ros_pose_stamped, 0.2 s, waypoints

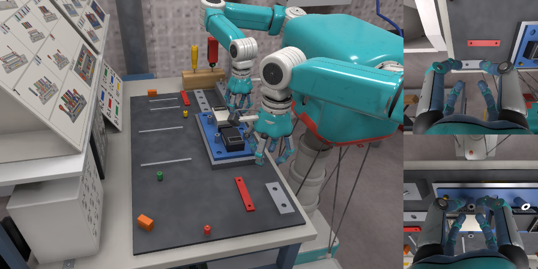R 317 -56 98, 0 0 -100, 71 70 0, 29, tips 0 -21 123, 21 0 123, 0 21 123, -22 0 123. L 370 310 199, 0 -1 -100, 69 -72 1, 44, tips 0 29 123, 28 0 123, 0 -28 123, -28 0 123. Base. Camera 625 780 636, -17 -79 -60, -98 21 1
right_pose: {position: {x: 0.3165, y: -0.0559, z: 0.0979}, orientation: {x: 0.385, y: 0.923, z: 0.002, w: 0.002}}
right_gripper: {position: 0.0294}
right_thumb: {thumb_x: 0.0000, thumb_y: -0.0214, thumb_z: 0.1228}
right_index: {index_x: 0.0210, index_y: 0.0000, index_z: 0.1228}
right_middle: {middle_x: 0.0000, middle_y: 0.0214, middle_z: 0.1228}
right_ring: {ring_x: -0.0218, ring_y: 0.0000, ring_z: 0.1228}
left_pose: {position: {x: 0.3698, y: 0.3095, z: 0.1991}, orientation: {x: 0.928, y: 0.372, z: 0.000, w: 0.003}}
left_gripper: {position: 0.0437}
left_thumb: {thumb_x: 0.0000, thumb_y: 0.0289, thumb_z: 0.1229}
left_index: {index_x: 0.0283, index_y: 0.0000, index_z: 0.1231}
left_middle: {middle_x: 0.0000, middle_y: -0.0282, middle_z: 0.1230}
left_ring: {ring_x: -0.0282, ring_y: 0.0000, ring_z: 0.1231}
base: {forward: 0.0000, left: 0.0000, turn_left: 0.000}

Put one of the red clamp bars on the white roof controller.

right_pose: {position: {x: 0.3167, y: -0.0551, z: 0.1107}, orientation: {x: 0.385, y: 0.923, z: 0.001, w: 0.002}}
right_thumb: {thumb_x: 0.0000, thumb_y: -0.0215, thumb_z: 0.1228}
right_index: {index_x: 0.0219, index_y: 0.0000, index_z: 0.1227}
right_middle: {middle_x: 0.0000, middle_y: 0.0213, middle_z: 0.1228}
right_ring: {ring_x: -0.0226, ring_y: 0.0000, ring_z: 0.1231}
left_pose: {position: {x: 0.3697, y: 0.3095, z: 0.1992}, orientation: {x: 0.928, y: 0.372, z: 0.000, w: 0.003}}
left_gripper: {position: 0.0441}
left_thumb: {thumb_x: 0.0000, thumb_y: 0.0286, thumb_z: 0.1236}
left_index: {index_x: 0.0287, index_y: 0.0000, index_z: 0.1232}
left_middle: {middle_x: 0.0000, middle_y: -0.0283, middle_z: 0.1231}
left_ring: {ring_x: -0.0284, ring_y: 0.0000, ring_z: 0.1233}
base: {forward: 0.0001, left: 0.0000, turn_left: 0.000}
